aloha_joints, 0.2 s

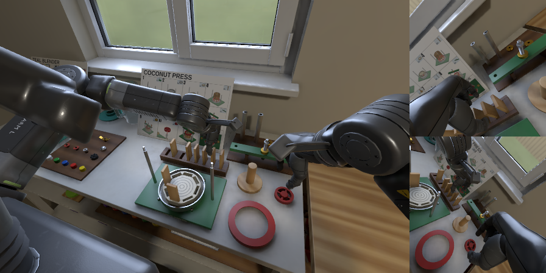R joints 119 81 -68 127 -81 82 -156, 415 -285 958, 0 0 -100, 90 44 0, 21, tips 15 22 124, 15 72 125, 6 43 74, -10 40 66, -21 39 60. L joints 124 6 -101 92 72 -78 89, 558 -70 856, 0 1 -100, -100 0 0, 30, tips 15 -15 124, 15 -78 125, 7 -44 74, -10 -40 66, -22 -39 60. Torso joints 128. Base. Camera 112 -221 1288, 71 29 -64, 35 -94 -4
[2.164, 0.112, -1.768, 1.609, 1.248, -1.366, 1.560, 0.32, 0.015, -0.015, 0.124, 0.015, -0.078, 0.125, 0.007, -0.044, 0.074, -0.010, -0.040, 0.066, -0.022, -0.039, 0.060, 2.069, 1.413, -1.188, 2.219, -1.410, 1.438, -2.722, 0.22, 0.015, 0.022, 0.124, 0.015, 0.072, 0.125, 0.006, 0.043, 0.074, -0.010, 0.040, 0.066, -0.021, 0.039, 0.060, 0.128, 0.000, 0.000, 0.000]

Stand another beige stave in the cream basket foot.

[2.163, 0.116, -1.770, 1.616, 1.240, -1.362, 1.568, 0.32, 0.015, -0.015, 0.124, 0.015, -0.078, 0.125, 0.007, -0.044, 0.074, -0.010, -0.040, 0.065, -0.021, -0.039, 0.060, 2.068, 1.414, -1.189, 2.218, -1.410, 1.437, -2.723, 0.22, 0.015, 0.021, 0.125, 0.015, 0.072, 0.126, 0.006, 0.044, 0.074, -0.010, 0.040, 0.065, -0.021, 0.039, 0.059, 0.128, 0.000, 0.000, 0.000]
